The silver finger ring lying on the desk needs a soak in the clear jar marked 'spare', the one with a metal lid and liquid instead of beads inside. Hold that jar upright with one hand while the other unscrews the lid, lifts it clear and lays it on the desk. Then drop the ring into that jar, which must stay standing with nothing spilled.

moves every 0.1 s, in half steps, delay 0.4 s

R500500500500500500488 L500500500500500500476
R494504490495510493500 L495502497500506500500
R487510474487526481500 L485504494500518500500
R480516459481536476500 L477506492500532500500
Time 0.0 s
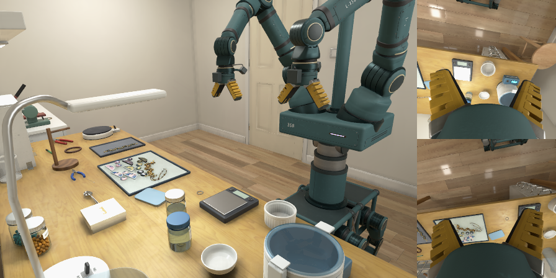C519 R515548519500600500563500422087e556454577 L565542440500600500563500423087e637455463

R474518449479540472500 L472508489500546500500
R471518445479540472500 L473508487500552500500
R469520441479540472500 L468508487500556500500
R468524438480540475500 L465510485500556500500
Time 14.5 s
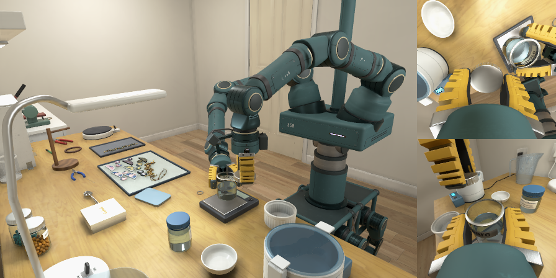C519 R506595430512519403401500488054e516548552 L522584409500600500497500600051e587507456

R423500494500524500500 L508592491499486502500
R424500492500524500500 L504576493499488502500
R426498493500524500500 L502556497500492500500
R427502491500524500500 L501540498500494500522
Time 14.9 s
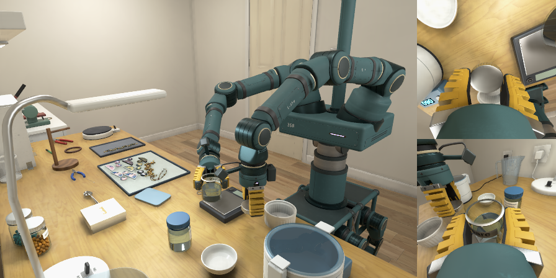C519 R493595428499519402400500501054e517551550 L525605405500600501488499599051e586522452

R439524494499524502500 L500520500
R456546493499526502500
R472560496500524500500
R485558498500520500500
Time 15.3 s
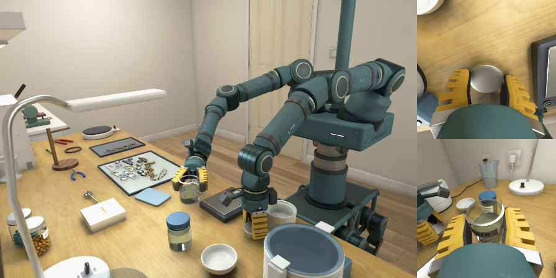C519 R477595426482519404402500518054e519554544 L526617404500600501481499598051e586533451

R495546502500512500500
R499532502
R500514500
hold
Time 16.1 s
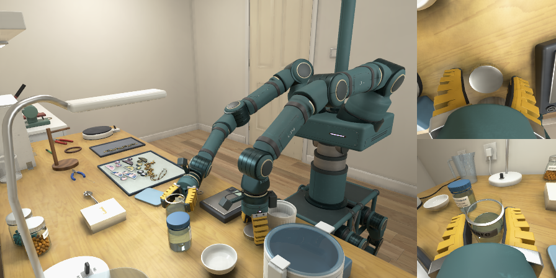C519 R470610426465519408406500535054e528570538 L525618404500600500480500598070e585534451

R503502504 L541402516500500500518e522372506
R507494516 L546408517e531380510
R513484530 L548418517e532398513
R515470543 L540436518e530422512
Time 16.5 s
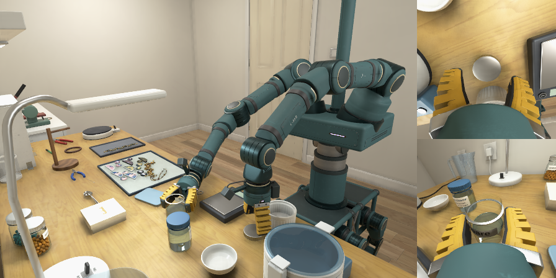C519 R470610426465519408406500535074e528570538 L529606405500600500481500598070e587517452

R517460544500500500500 L532454513
R516450541504502497500 L518476505
R514446536507502495500e504524550 L506490501
R515442534515506490500e492498543
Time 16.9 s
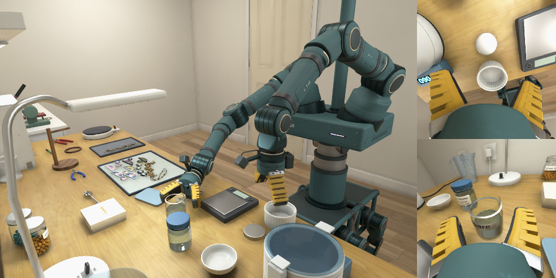C519 R473607431465519408407500536076e526576549 L538589409499600500481500598087e593495454

R517442535523510483460e476472539
R525454541529512482460e468454541
R532466550531512481460e460436546
R536482555531512481500e464434544
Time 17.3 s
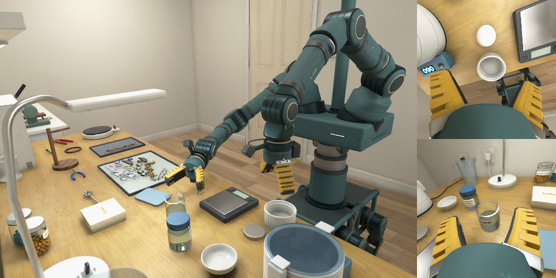C519 R476596439464526410407501538076e527582560 L540586409499600500480500598087e595491455

R539494557532512479500
R540508555532512479500
R540518552532512479500
R534534546532512479460
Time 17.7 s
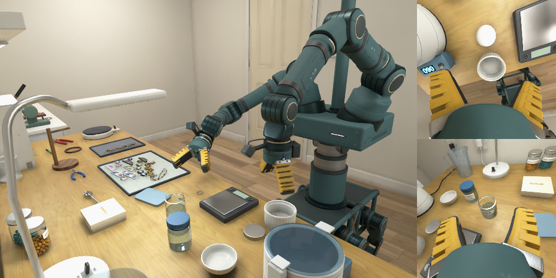C519 R482588450461548422412504547076e520571570 L540586409500600500480500598087e595491455

R529550539532512479462
R522558526531512481500e499498481
R514560517532514479500
R507554508531514478500
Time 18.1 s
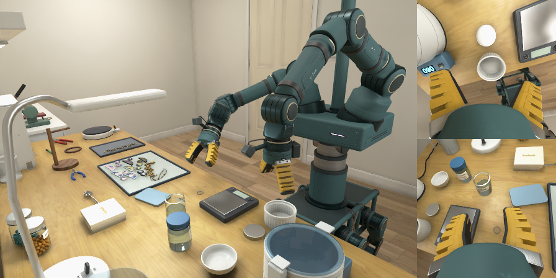C519 R489591461463569439417505556036e517565574 L540586409500600500480500598087e595491455

R503542504529512482500
R503532502524508486500
R502522501517506491500
R499512502508504493500
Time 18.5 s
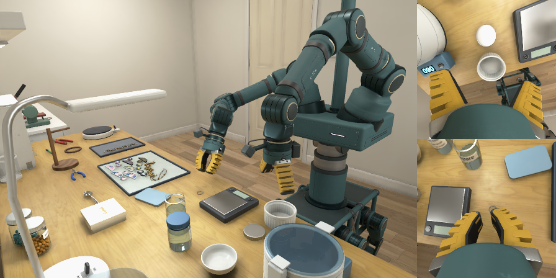C519 R493603465469586459423503564018e517564569 L540586409500600500480500598087e595491455

R500504500504502497500
hold
hold
hold
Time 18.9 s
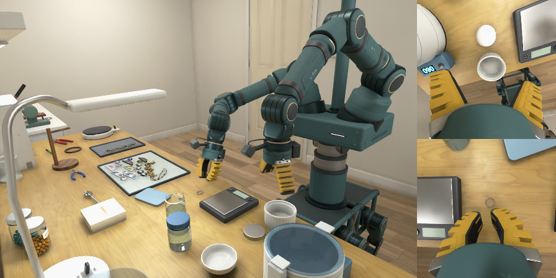C519 R493608466474593472427500568018e517563563 L540586409500600500480500598087e595491455

R488510489
R478518478
R474528472
R477532476e510514469
R484532484e511518476
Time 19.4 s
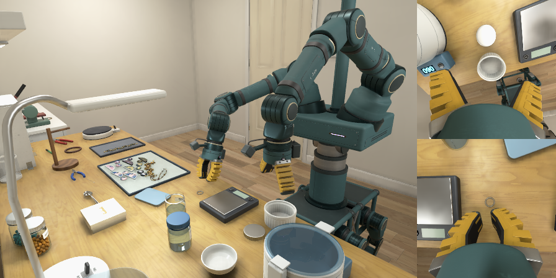C519 R493608465474593473427500568018e517563562 L540586409500600500480500598087e595491455

R493526492
R497522498
R500520500
R496510503
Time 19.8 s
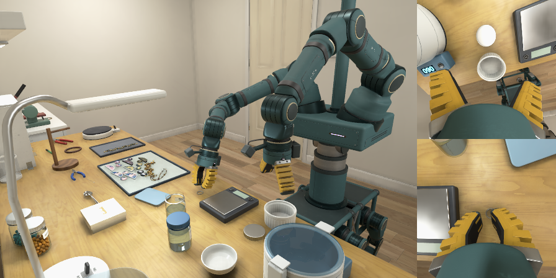C519 R488614460475593473427500568018e519565555 L540586409499600500480500598087e595492455

R495508504
R494508506
R492508507 L500500500
R492506507
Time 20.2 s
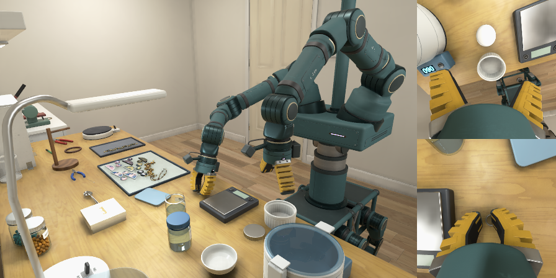C519 R487617460474593473427500568018e520566555 L540586409499600500480500598087e595491455

R491506509
R491506509
R493506508
R493504508
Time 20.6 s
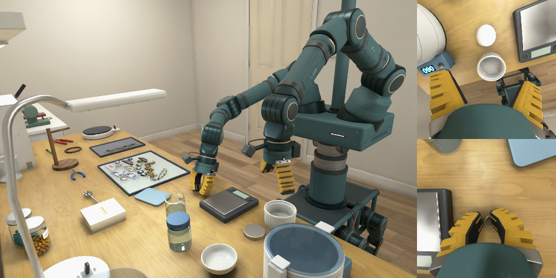C519 R486618460474593473427500568016e520566555 L540586409499600500480500598087e595491455

R491504509
hold
R495504504
R498504503500500500482
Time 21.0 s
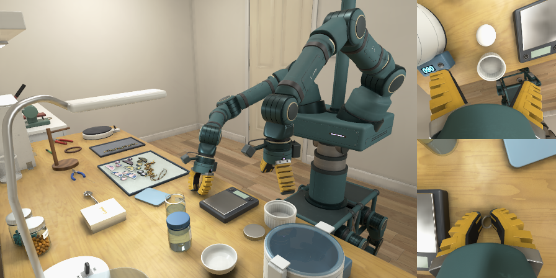C519 R485618461474593472427500568017e520566556 L540586409499600500480500598087e595491455

hold
hold
hold
R499504502
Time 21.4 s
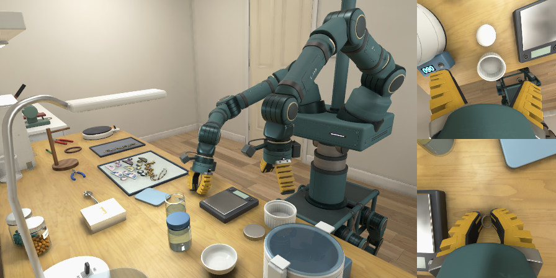C519 R484618462474593472427500568017e519566557 L540586409499600500480500598087e595491455

hold
hold
R500496500
R500488500
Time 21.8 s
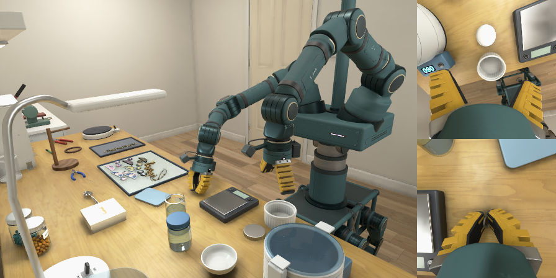C519 R484618463474593472427500568000e519566557 L540586409499600500480500598087e595491455

R500474500
R500462500
R500454500
R501454498e495484502
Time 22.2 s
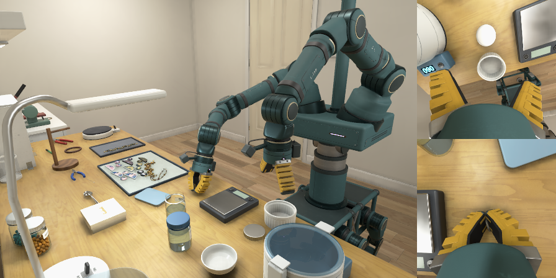C519 R484617463474593473427500568000e519565557 L540586409500600500480500598087e595491455

R501472498
hold
hold
R493474487494498506500
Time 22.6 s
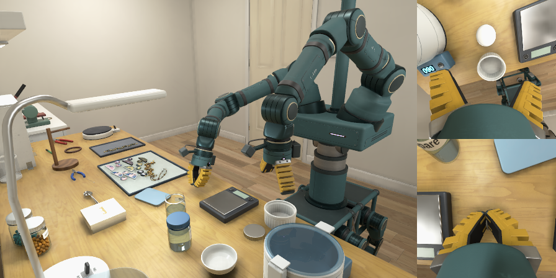C519 R484610463474593472427500568000e518562558 L540586409500600500480500598087e595491455

R487444470487498511500
R483426453484496512500
R478424442483496514500
R472434427485496515500
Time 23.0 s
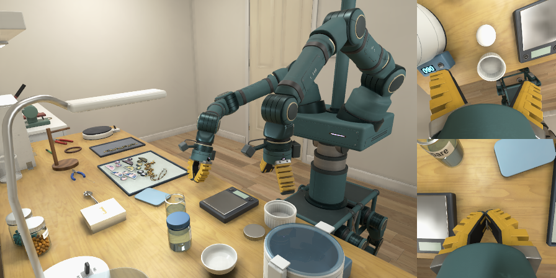C519 R484607462474593472427500568000e517561558 L540586409500600500480500598087e595491455

R467448415485498515500e515478433
R466474410485498515500e523488421
R463498406483496514500e534498416
R468522418483496514500
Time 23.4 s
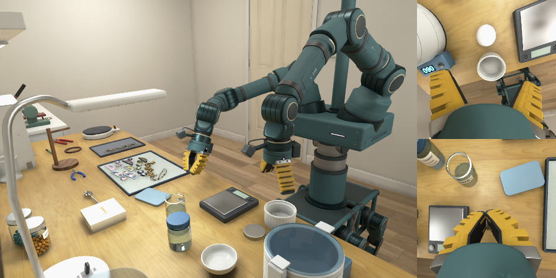C519 R480592452467586461425501566000e517553551 L540586409500600500480500598087e595491455

R475536431485498515500
R483538453488498514500
R490534474491498509500
R494522490
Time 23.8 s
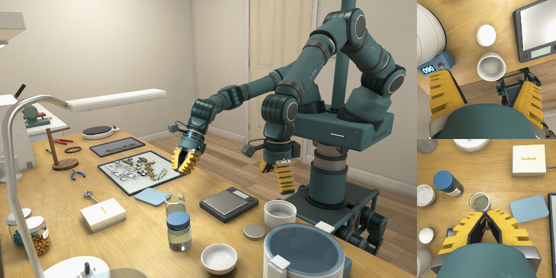C519 R472588433461578452423501564000e524552533 L540586409499600500480500598087e595491455

R499510497
hold
hold
R500502500500500500522
